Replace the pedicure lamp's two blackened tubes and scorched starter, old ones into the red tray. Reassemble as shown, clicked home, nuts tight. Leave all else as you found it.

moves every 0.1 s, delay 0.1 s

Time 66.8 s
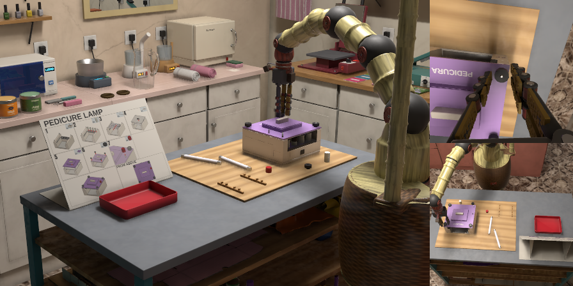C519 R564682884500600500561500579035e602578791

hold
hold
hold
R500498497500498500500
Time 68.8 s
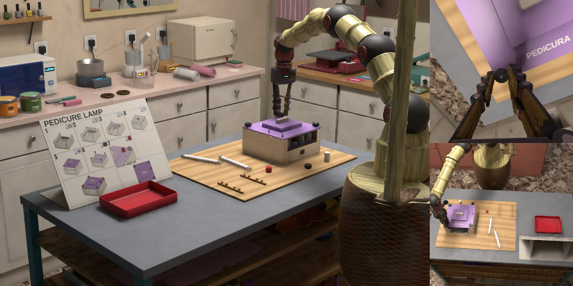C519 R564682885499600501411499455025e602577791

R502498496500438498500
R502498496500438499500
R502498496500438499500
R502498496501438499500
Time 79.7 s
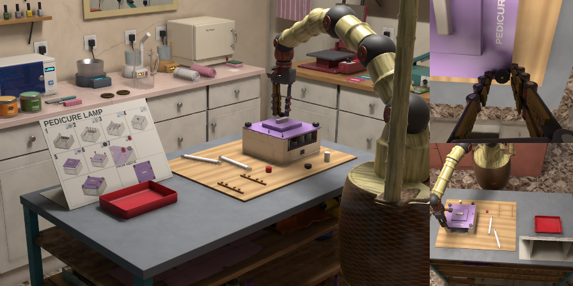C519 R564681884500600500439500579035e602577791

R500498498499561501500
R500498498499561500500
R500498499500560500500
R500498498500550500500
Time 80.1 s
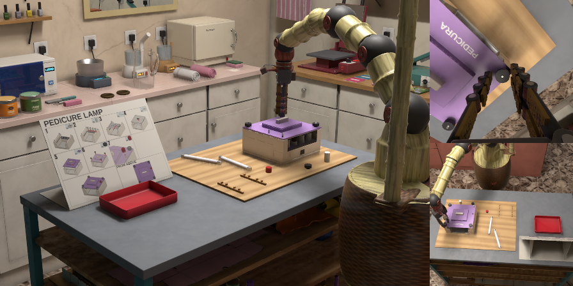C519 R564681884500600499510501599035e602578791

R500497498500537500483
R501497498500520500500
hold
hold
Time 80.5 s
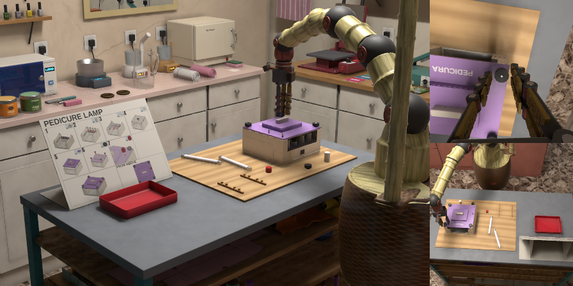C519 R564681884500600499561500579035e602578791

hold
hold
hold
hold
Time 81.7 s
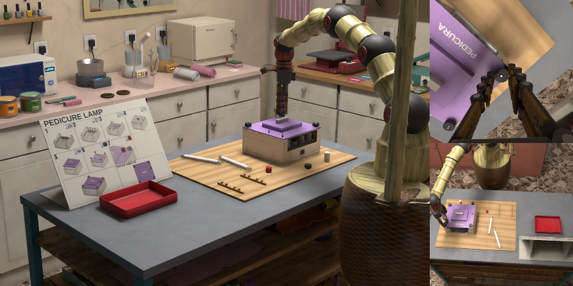C519 R565681885500600500480500598025e602578791

R500498497500438500500
R500498496500439499500
R500498496500439499500
R500498496500438499500
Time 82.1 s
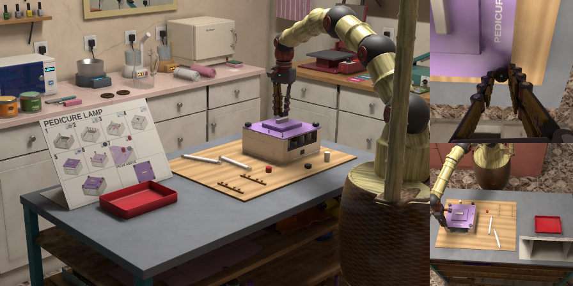C519 R564681885500600500418500557025e602578791

R500498495499438499500
R501498495499438499500
R501498495499438499500
R501498495500438499500
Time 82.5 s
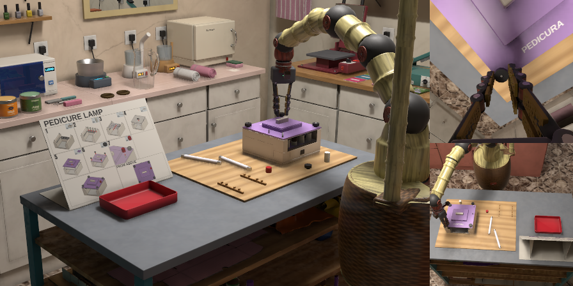C519 R564681885500600500403500475025e602577791

R502498495500438499500
R502498496500439499500
R502498496500439498500
R502498496500438498500
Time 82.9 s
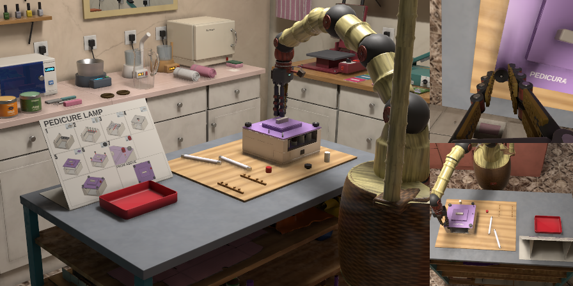C519 R564681885499600500466500406025e602577791

R502498497500438498500
R502498497500438499500
R502498497500438499500
R502498497501439499504
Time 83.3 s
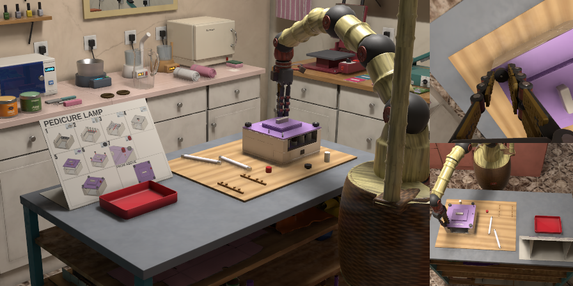C519 R564681884499600500551500414025e602577791

R502498498501441499500
R502498498500450499500
R501498499500463499500
R501497499500480499500
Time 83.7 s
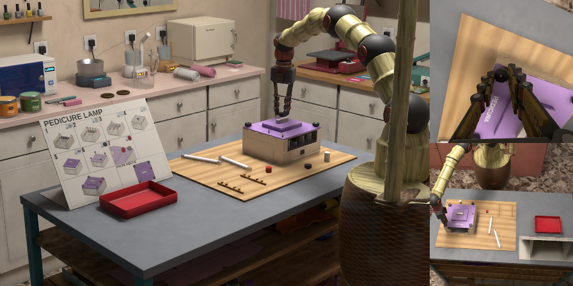C519 R564681884500600500596500472025e602577791

R501495498
hold
hold
hold
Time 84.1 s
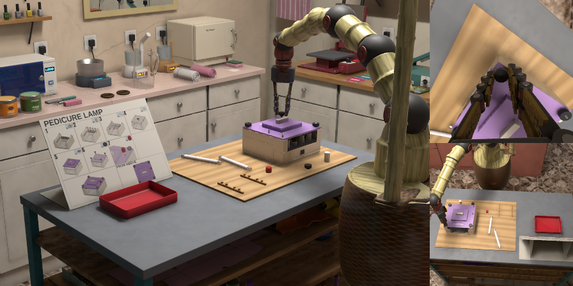C519 R564680884500600500599500483025e602577791

R501486498
R503475497500502500500
R510467491500512500500
R518469482500523501500
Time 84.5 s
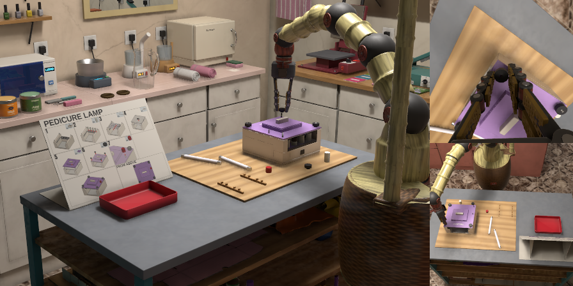C519 R565675884500600500598500481025e603575790

R526477474500536501500
R532486470500545500500
R535495468499549500500
R535499467499550500500
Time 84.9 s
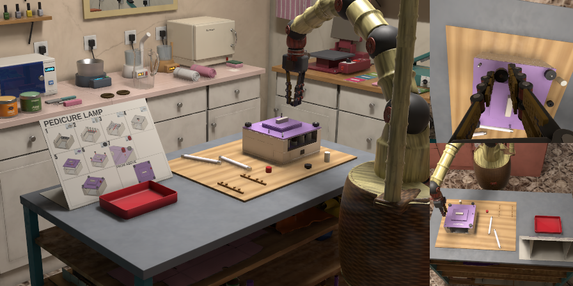C519 R576667874499600501575501434025e609562781

R536502467499550500500
R535504467499550500500
R535507467499550500500
R535510467499550500500
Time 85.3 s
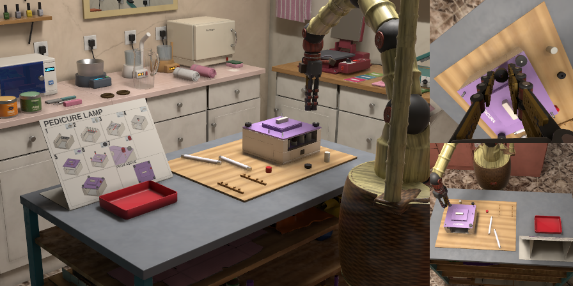C519 R590669861499600501514501401025e617552771

R534512468499550500500
R533514469499550500500
R532518470499550500500
R530522472499550500500
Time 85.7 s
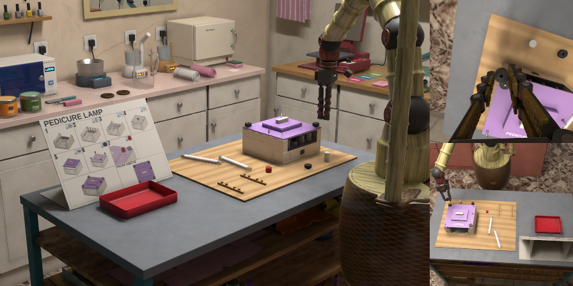C519 R606676847500600500439500421025e624546763

R527529474499549500500
R523536478499546500500
R515543486500531500500
R506546493500516500500
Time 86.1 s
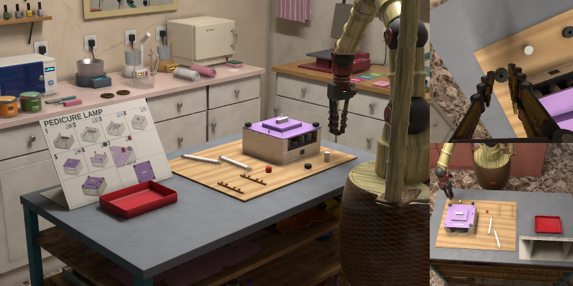C519 R615690839500600500405499469025e628549764

R501543497
R500535499
R500525498
R500515498
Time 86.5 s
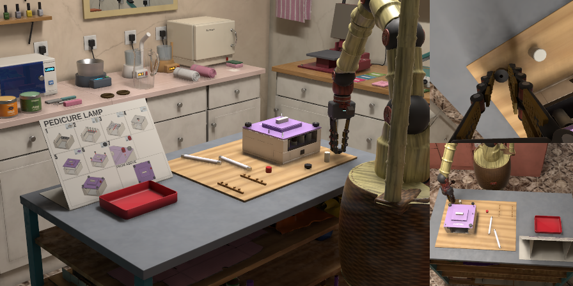C519 R615706839500600499403500474025e626557772

R500506499
hold
hold
R501499498
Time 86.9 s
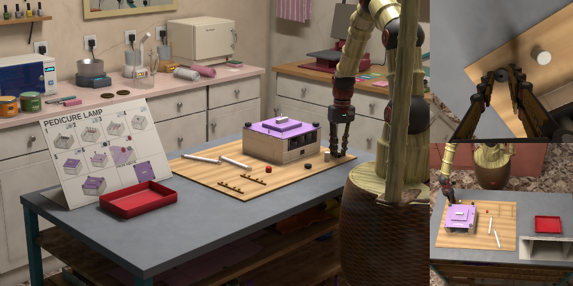C519 R615708839500600500404500474025e626557773

R501498498500500500510
hold
hold
hold
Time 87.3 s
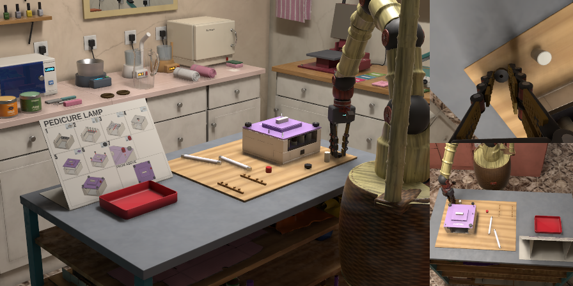C519 R616708839500600500403500474025e626557773

hold
hold
hold
hold
R500485499
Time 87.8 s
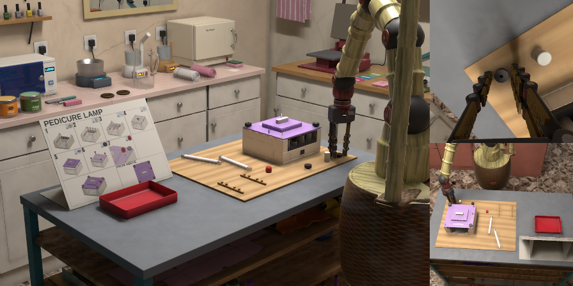C519 R616708839500600500403500474036e626557773

R500471499
R500457499
R500454497500502500500
R499457499500513500500
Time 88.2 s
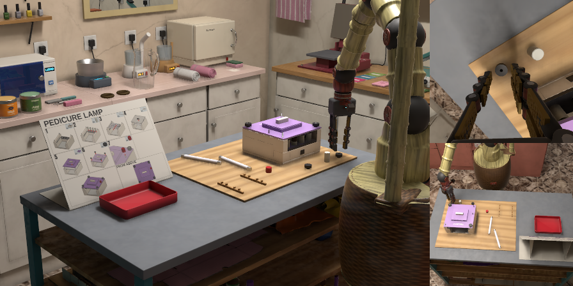C519 R615696839500600500403500474036e627550765

R498464500500526500500
R496471502499539500500
R494475503499547500500
R491478505500552500500
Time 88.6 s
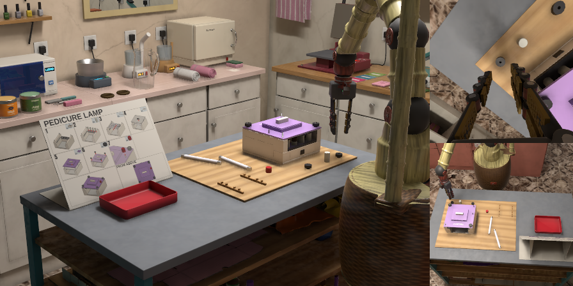C519 R614683839500600500401500514036e628545760

R489480506500553501500
R487483507500553501500
R486485509500552501500
R484488510500552501500
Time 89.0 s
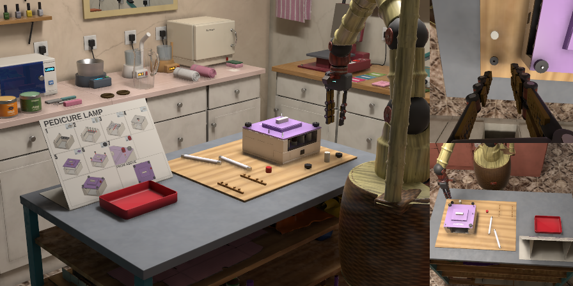C519 R610676842500600500430500571036e626544759

R482491510500553501500
R482493511500553501500
R482495511500553500500
R482498511500552501500
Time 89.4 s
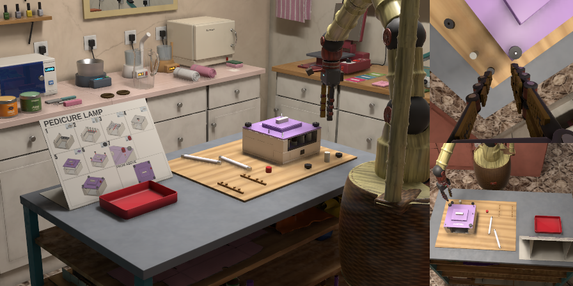C519 R603673847500600500496500600036e624545761

R482502510500550501500
R485507508500540501500
R489510505501527500500
R495507502501514500500
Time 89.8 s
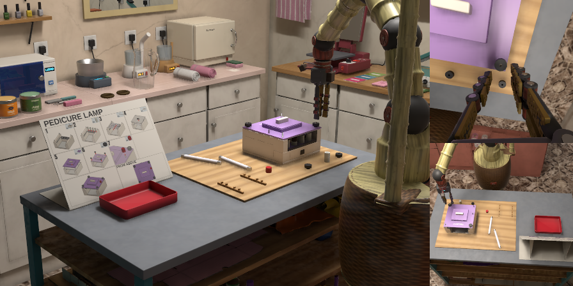C519 R596674852500600499559501580036e620548766

hold
hold
hold
hold
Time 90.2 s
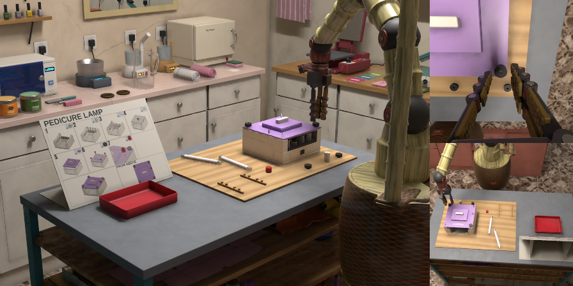C519 R595676852500600500569500572036e619549767

hold
hold
R499499499
hold
hold
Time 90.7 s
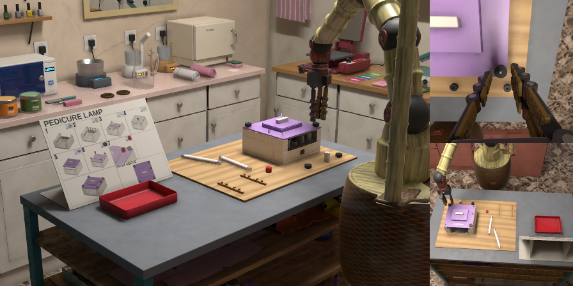C519 R595677853500600500569500573036e619550767

hold
R500499498
R500501497
R500506497
R500510497
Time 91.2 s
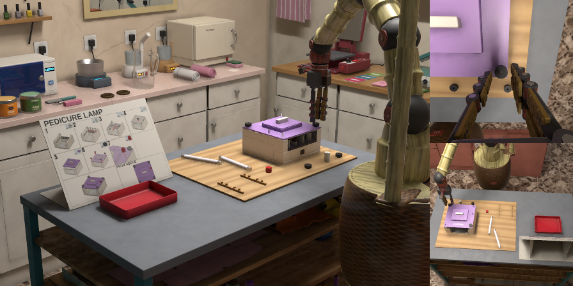C519 R595678852500600500569500573036e619550767

R500511498
R500509499
R501504499
hold
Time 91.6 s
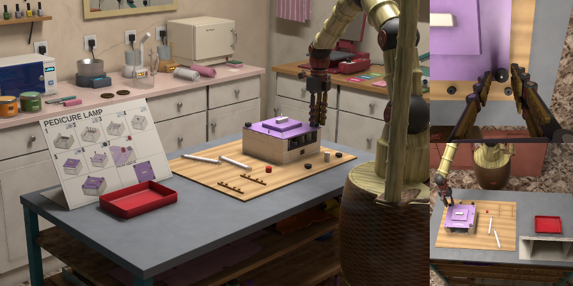C519 R595682852500600500569500573036e618552769

hold
R500498498500500500483
hold
hold
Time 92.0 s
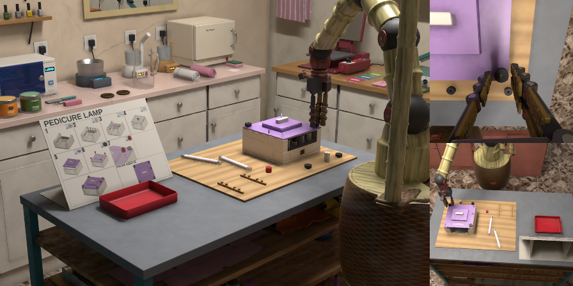C519 R595682852500600500569500573035e618552769

hold
hold
hold
hold
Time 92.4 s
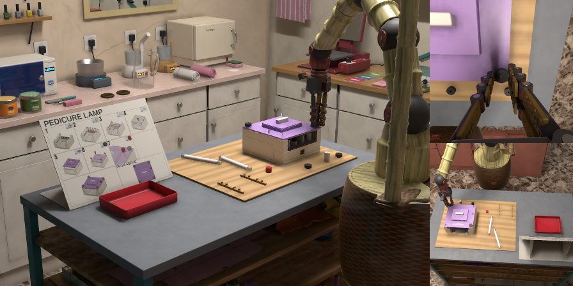C519 R595682852500600500569500572025e618552769

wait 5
R500497498
hold
hold
R501497498500488500500
R501496498501474500500
R500496498501457500500
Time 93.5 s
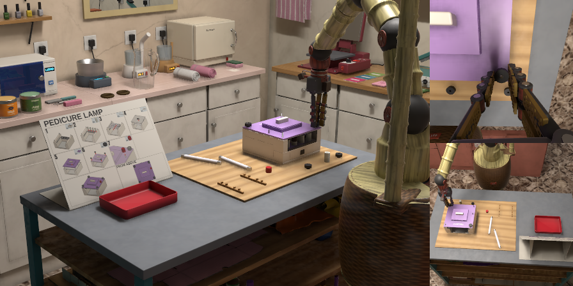C519 R595682852500600500565500576025e619552769

R500496498500446499500
R500496498500439499500
R500496497501438499500
R500496497500438500500
